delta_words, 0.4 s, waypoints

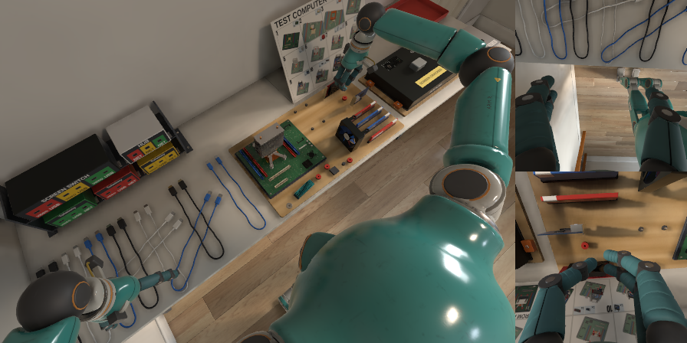R 275 680 659, -3 100 -2, -81 -4 -59, 9, tips 0 -14 143, 12 11 145, -12 11 145. L -274 578 -12, 0 100 0, 81 0 58, 126, tips 0 75 145, 12 -74 147, -12 -74 147. Base. Camera 795, -5 90 43, 100 5 0

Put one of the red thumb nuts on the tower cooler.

R right 30 down 32 away 25 tipaway 0 open 7t500497503i500505502m500505502 L right 0 B500500500
